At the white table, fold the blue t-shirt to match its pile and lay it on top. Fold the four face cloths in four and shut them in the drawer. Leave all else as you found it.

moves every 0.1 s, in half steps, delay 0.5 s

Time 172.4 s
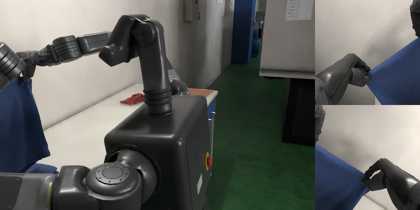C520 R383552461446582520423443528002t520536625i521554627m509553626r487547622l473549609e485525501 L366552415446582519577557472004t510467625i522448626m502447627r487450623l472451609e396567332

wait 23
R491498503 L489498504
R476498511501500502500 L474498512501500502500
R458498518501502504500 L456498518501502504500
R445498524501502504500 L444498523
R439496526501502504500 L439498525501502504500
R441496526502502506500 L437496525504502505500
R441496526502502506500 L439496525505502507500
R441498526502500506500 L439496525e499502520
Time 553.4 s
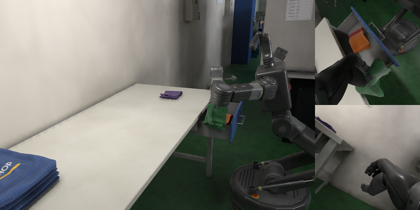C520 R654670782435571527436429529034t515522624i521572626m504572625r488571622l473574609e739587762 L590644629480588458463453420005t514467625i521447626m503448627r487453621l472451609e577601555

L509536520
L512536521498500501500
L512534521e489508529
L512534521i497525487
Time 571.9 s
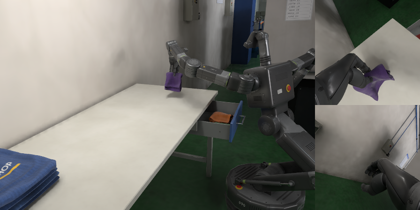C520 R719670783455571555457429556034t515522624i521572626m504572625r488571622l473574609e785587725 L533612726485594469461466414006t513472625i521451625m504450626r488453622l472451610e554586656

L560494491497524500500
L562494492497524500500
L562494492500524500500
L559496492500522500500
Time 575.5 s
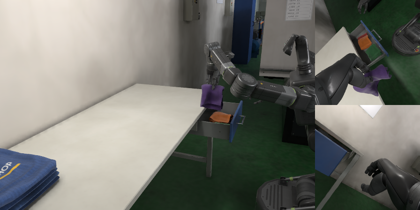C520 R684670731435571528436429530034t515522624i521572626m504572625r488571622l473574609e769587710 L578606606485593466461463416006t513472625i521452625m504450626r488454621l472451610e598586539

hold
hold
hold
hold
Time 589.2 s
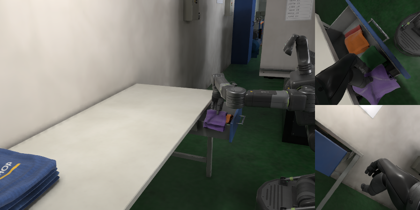C520 R684670730435571528436429530034t515522624i521572626m504572625r488571622l473574609e769586709 L593657637479587455464450421006t514472625i521452625m504451626r488454621l472451610e597608564

L506520508
L507522510
L508522512
L508520512
L508520512e505504515
L508522512
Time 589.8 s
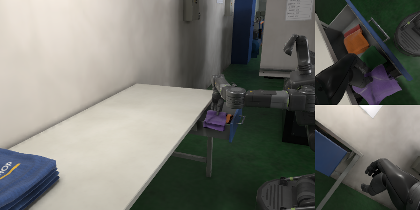C520 R684670730435571528436429530034t515522624i521572626m504572625r488571622l473574609e769586709 L594660638479586454464450421006t514472625i521452625m504451626r488454621l472451610e598609565

L508520512
L508520512502500499500
L508520512504500498500
L508520512504500498500
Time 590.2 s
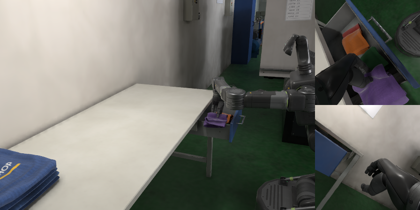C520 R684670730435571528436429530034t515522624i521572626m504572625r488571622l473574609e769586709 L595664641479586454464450421006t514472625i521452625m504451626r488454621l472451610e598611567

L508518514504500498500
L509516516505500498500
L509514516505500498500
L510512517507500497500
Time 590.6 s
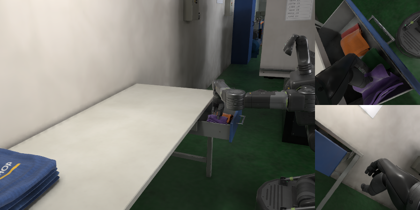C520 R684670730435571528436429530034t515522624i521572626m504572625r488571622l473574609e769586709 L597669643479587455464450421006t514472625i521452625m504451626r488454621l472451610e599613570

L511512519507500497500
L509508516508500498500
L505504511506500499500
hold
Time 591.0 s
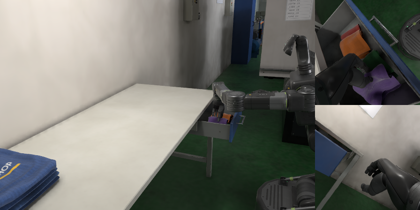C520 R684670730435571528436429530034t515522624i521572626m504572625r488571622l473574609e769586709 L598673647481588457463453420006t514472625i521452625m504451626r488454621l472451610e600616572

L502500499502500499500
hold
hold
Lt507452476
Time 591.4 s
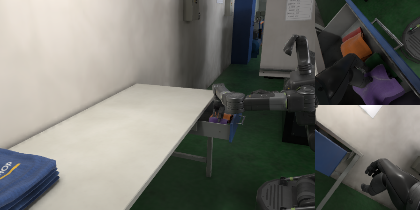C520 R684670730435571528436429530034t515522624i521572626m504572625r488571622l473574609e769586709 L600676651482591462462458417006t514472625i521452625m504450626r488454621l472451610e601619573

hold
hold
hold
hold
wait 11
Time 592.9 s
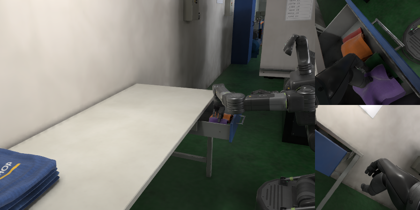C520 R684670730435571528436429530034t515522624i521572626m504572625r488571622l473574609e769586709 L600676651483591463462459417006t514471625i521452625m504450627r488454621l472451610e601619573

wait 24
L503498501502500499500
L503500503
L507502506504500498500
L509504509505500498500
L509504511507500497500
L509504509507498497500
L508502507505498498500
L504500505504500498500
hold
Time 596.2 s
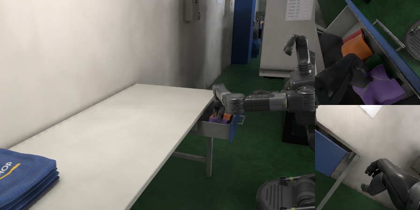C520 R684670730435571528436429530034t515522624i521572626m504572625r488571622l473574609e769586709 L601677653484592465461461416006t514471625i521451625m504450627r488454621l472451610e602620574

L502498499502500499500
hold
hold
hold
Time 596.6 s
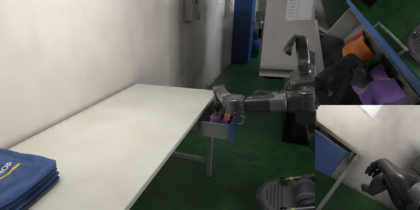C520 R684670730435571528436429530034t515522624i521572626m504572625r488571622l473574609e769586709 L603678655486594468461465415006t514471625i521451625m504450627r488454621l472451610e602622574

L502496499504500498500t507453477
L502496499508500498500t506460483i498517492m500509494r500499499l499496500
L502496499510500498500t503481494i500498499m499495498r499489500l497488501
L499496498509500496500t502502499i500482500m500483499r499479501l499478501
L502494499509500496500t502507499i500481500r500483501l501483500
L502494499509500496500t501510499i499482498m501485498r501489500
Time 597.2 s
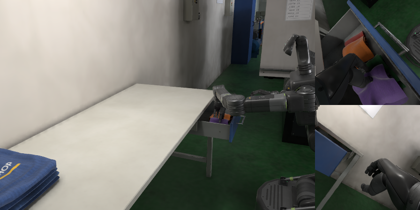C520 R684670730435571528436429530034t515522624i521572626m504572625r488571622l473574609e769586709 L603678655486594469461466415006t514471625i521451625m504450627r488454621l472451610e602622574

L502494499511500495500t500507500i500491499m501492499r501493499l502495499
L499496498509500496500t500502500i500498500m500497500e496502486
L502496499509500496500t500499501i500502501r500497500e497502488
L500496500509500496500
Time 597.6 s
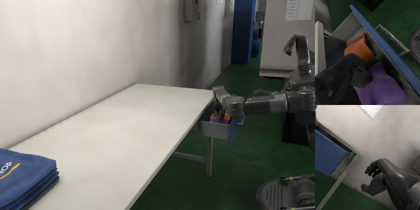C520 R684670730435571528436429529034t515522624i521572626m504572625r488571622l473574609e769586709 L603678656488596475460472413016t514470624i521440626m503438626r487439622l470435611e601623571

L502496499509500496500m500501500
L502494499510500498500
L502482499
L502470499
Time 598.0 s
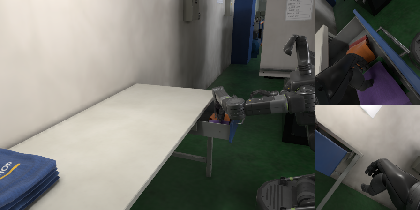C520 R684670730435571528436429530034t515522624i521572626m504572625r488571622l473574609e769586709 L603678656491598481459479411035t515478624i521428625m504429625r488429621l472428610e600625568

L502452499
L502440499
L502434499498500501500
L502432499496500500500
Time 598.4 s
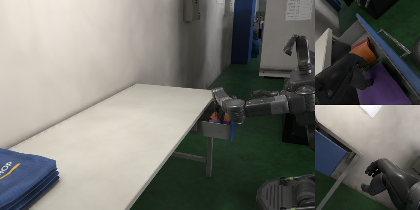C520 R684670730435571528436429530034t515522624i521572626m504572625r488571622l473574609e769586709 L604677657494599488459486410032t515477625i521430626m504430625r488429621l473427610e600626565

L501432497496500500500e499454512
L498432496496500502500
L498434492
L498432492
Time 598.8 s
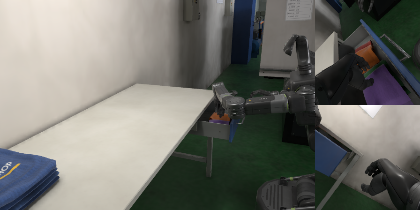C520 R684670730435571528436429530034t515522624i521572626m504572625r488571622l473574609e769586709 L604665657493599487459486410032t515477625i521430626m504430625r488429621l473427610e599621565

L498434490500498500500
L498432490
L497434488500496500500
L497434488
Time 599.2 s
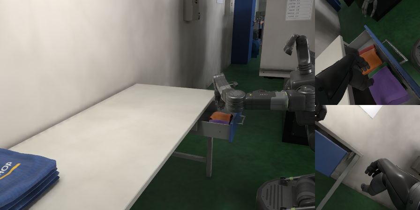C520 R684670730435571528436429529034t515522624i521572626m504572625r488571622l473574609e769586710 L603654657493599485459483410032t515477625i521430626m504430625r488429621l473427610e599614567

L497446488500496500500
L498462490
L498478495
hold
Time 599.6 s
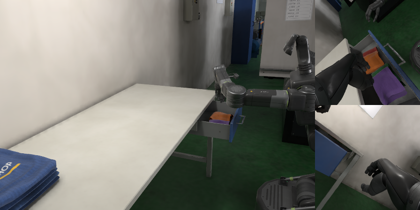C520 R684670730435571528436429530034t515522624i521572626m504572625r488571622l473574609e769586710 L603640655493599485460483410032t515477625i521430626m504430625r488429621l473427610e598607567

hold
hold
R495498480502500504500t500498500i500502500m500502500r500503500l500503500 L500496476500496500500t500502500i500498500m500498500r500498500l500498500e494494478
R491500460502500505500t500495500i500505500m500505500r500506500l500505500 L497494455502492499500t500508500i500492500m500492500r500493500l500492500e487496453
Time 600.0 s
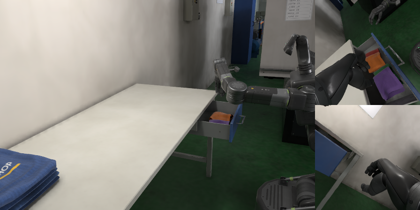C520 R684670730435571528436429530034t515522624i521572626m504572625r488571622l473574609e769586710 L602630653493599485462483409032t515477625i521430626m504430625r488429621l473427610e598602566

R483502435506500508500r500505500l500505500 L492490429504486498500t500513500i500487500m500487500r500487500l501490500
R478502418508502512500 L491490412505482498500t500517500i500484500m500484500r500485500l500485499
R474504409508502512500 L488490402505480498500t500518500i500483500m500483500r500483500l500485497
R471504408508502512500 L488492402504482498500t500518500i500485500m500483500r500485500l499485495
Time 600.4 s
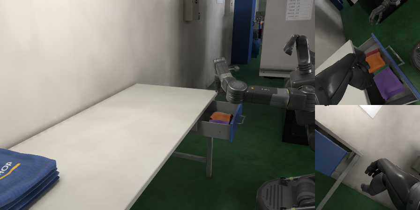C520 R684670730435571528436429529034t515522624i521572626m504572625r488571622l473574609e769586710 L602630653493599485462483409032t515477625i521430626m504430625r488429621l473427610e598602567

R469504409505500511500 L489492404504482498500t500518498i500486499m500482500r500482500l500487494
R467504409505500511500 L491494403504482498500i500491499e511504398
R466504410505500511500 L489494404506482499500i500492498e518504395
R462504407504500509500 L489494404506482499500i500496499e524504399
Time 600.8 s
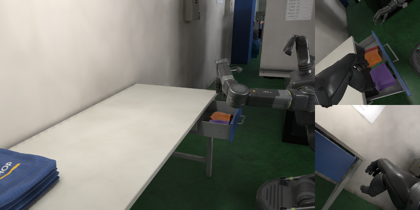C520 R680671716430565531441424527044t515518624i521576626m504577626r488577622l473579609e767592713 L600629639496599487472486405062t515491625i521414626m504414625r488414622l473412609e595602552

R461504410503498507500 L491498407504482498500r500499500
R461502410503498507500 L490498410504482498500
R460502413503500507500 L491498412504482500500
R459502411503500507500e424610478 L491498412504482500500
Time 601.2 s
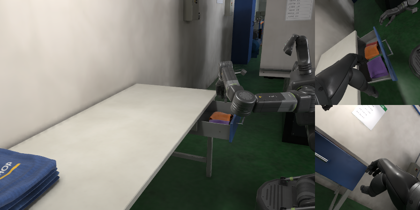C520 R672672696425557535448418524044t515518624i521576626m504577626r488577622l473579609e756612720 L598628617498600491486490401096t515512623i521397625m504394626r488394622l473397603e597604525

R457502412502500505500e421606468 L491498412504482500500
R456502413502500505500e425600457 L490498415504484500500
R456502413502500505500e441596443 L490496416504484500500
R457502416e456588437 L493498422504484500500
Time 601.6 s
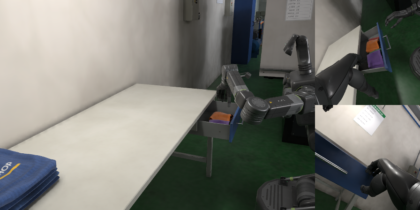C520 R665672680423553535452415522044t515518624i521576626m504577626r488577622l473579609e747629720 L596628601500600494497494400096t515512623i521394624m504394626r488393622l473397603e602606511

R464502431502498504500 L494498434503486501500
R473500451 L494498454503490501500
R487498475 L499498478
hold
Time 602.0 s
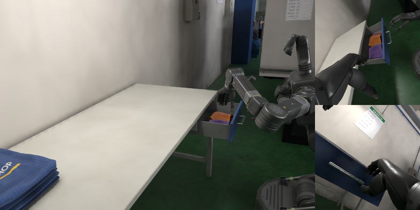C520 R656673662421549537456413521044t515518624i521576626m504577626r488577622l473579609e731651714 L593628583500600497510497400096t515512623i521394624m504394626r488393622l473397603e612607493

hold
L501496502
hold
hold
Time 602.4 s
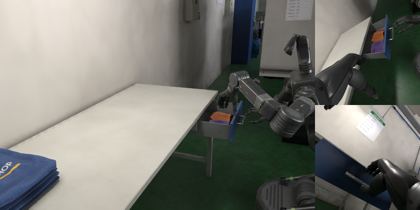C520 R649673649420547537457412519044t515518624i521576626m504577626r488577622l473579609e723665703 L592628571499600500518500402096t515512623i521394624m504394626r488393622l473397603e623607482

R503500503
R504500505 L503498503
hold
hold
hold
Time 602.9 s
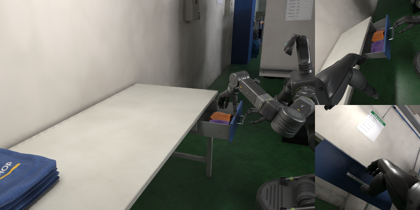C520 R649673649420547537457412519044t515518624i521576626m504577626r488577622l473579609e722666702 L592627571500600500518500402096t515512623i521394624m504394626r488393622l473397603e623607481

R495502502t500506500i500494500m500495500r500495500l500495500
R487506506
R481510511i500494500m500495500r500495500l500495500
R475514513t500505499i500497499m500498499r500497500l500497500
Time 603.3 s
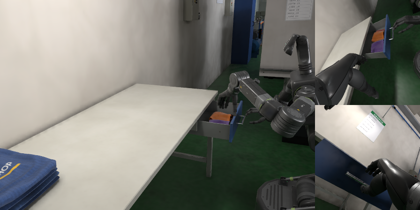C520 R649674650420547537457412519044t515518624i521576626m504577626r488577622l473579609e723665702 L592628571499600500518500402096t515512623i521394624m504394626r488393622l473397603e623607481

R471516513t501515497i500492498m500496499
R471516513t500502500i500498500m500499500
R478512510t501508498i500495499m500497499e484498503
R486508508t500492502i500504501m500500501
R494502505t500494501
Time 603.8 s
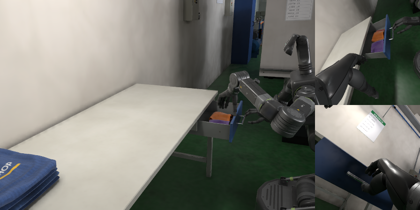C520 R646675651420547537457412519033t515523624i521571626m504572626r488572622l473574609e722665703 L592628571499600500518500402096t515512623i521394624m504394626r488393622l473397603e623607481

R499500503t499492502 L503496501
Rt500497500
Rt500499500
Rt500504500i500497500m500496500r500497500l500497500
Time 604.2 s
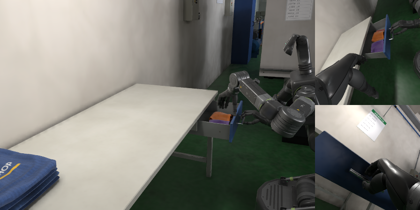C520 R641678653420547537457412519022t515530623i521566625m504569625r488570622l473572609e720665703 L592628571499600500518500402096t515512623i521394624m504394626r488393622l473397603e623607481

Rt500505500i500495500m500494500r500495500l500495500
Rt500505500i500495500m500494500r500495500
Rt500505500i500495500m500494500r500495500l500495500
Rt500504500i500495500m500494500r500495500l500495500
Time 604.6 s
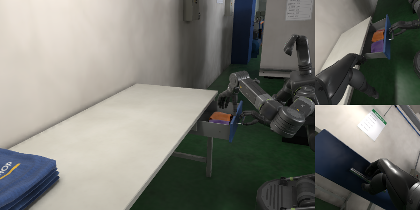C520 R640679654420547537457412519030t515524625i521569625m504569626r488570622l473572609e719664703 L592627571499600500518500402096t515512623i521394624m504394626r488393622l473397603e623607481

Rt500504500i500495500m500494500r500495500l500495500
Rt500505500i500495500m500494499r500495500l500495500
Rt500505500i500494500m500494499r500495500l500495500
Rt500500499i500494500m500494500r500495500l500495500
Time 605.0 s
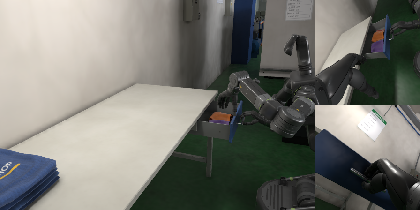C520 R640679654420547537457412519020t515529624i521564625m504563626r488565622l473568609e719664703 L592627571500600500518500402096t515512623i521394624m504394626r488393622l473397603e623607481

Ri500494500m499500500r500495500l500495500
Rt500505499i500498499m500499499r500493500l500493500
Rt501514497i500496498m500498498l500494500
Rt502521493i500493496m500495497r500497499
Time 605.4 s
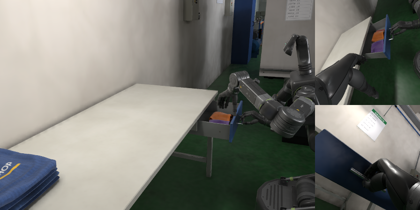C520 R640679654420547537457412519008t515534625i521558626m504555625r488558622l473561609e719664703 L592628571500600500518500402096t515512623i521394624m504394626r488393622l473397603e623607481

Rt502522492i499491496m500494497r501494497
R502496499498502501500l500499499
Rl500498499
Rl500499500
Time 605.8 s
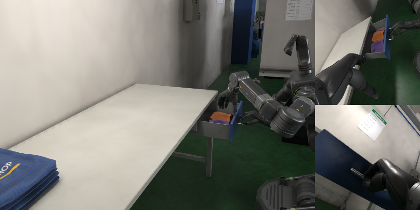C520 R639679654420547537457412519006t515533624i521554626m504554625r487554623l473554609e719664703 L592628571500600500518500402096t515512623i521394624m504394626r488393622l473397603e623607481

R504496500i500492497
hold
R503496501
R499496503
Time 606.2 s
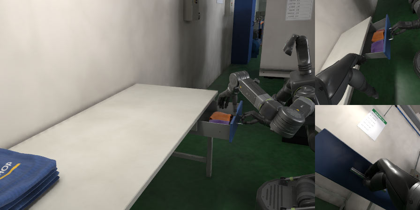C520 R639679654420547537457412520002t515536624i520553625m504553625r487554623l473552609e719665703 L592628571500600500518500402096t515512623i521394624m504394626r488393622l473397603e623607481

R495496504
R488496508
R483496510i500494498m501497499l500499499
R477496513m500499500
R475496513
R472496515
R470496516
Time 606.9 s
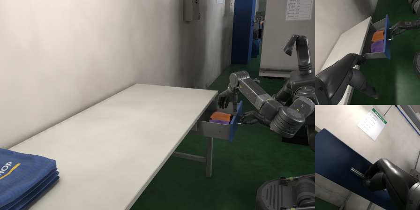C520 R639679654420547537457412520002t515536624i520552624m504552624r487553622l473552609e719665703 L592627571499600500518500402096t515512623i521394624m504394626r488393622l473397603e623607481

R468496517e482488508
R467494515l499500500
R465494516
R464494517i500496498
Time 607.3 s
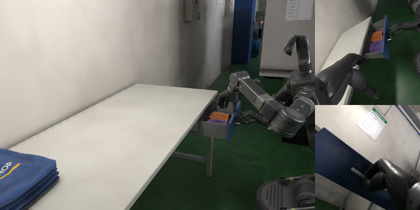C520 R635679656420547537457412520000t515536624i521551624m504551624r487552622l473552609e717664704 L592627571499600500518500402096t515512623i521394624m504394626r488393622l473397603e623607481

R464494518r501495498l500499500
R463494519499498503500
R462494517
R462494517e478490506
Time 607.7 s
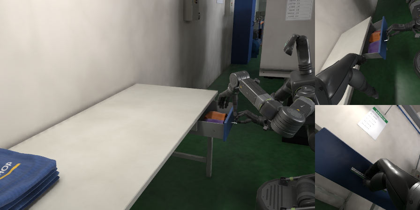C520 R630679658420547537457412520000t515536624i521551624m504551624r487552622l473552609e714662705 L592627571499600500518500402096t515512623i521394624m504394626r488393622l473397603e623607481

R462494517t501520493
R462494517
R462494517
R464494517
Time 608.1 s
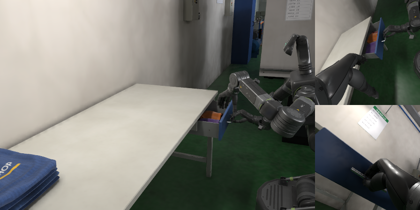C520 R623679661420547537457412519000t515536624i521551624m504551624r488552622l473552609e712661705 L592628571500600500518500402096t515512623i521394624m504394626r488393622l473397603e623607481

R466494518r501495497
R467494515
R467494515e481490502
R469494514i499497499r501496498
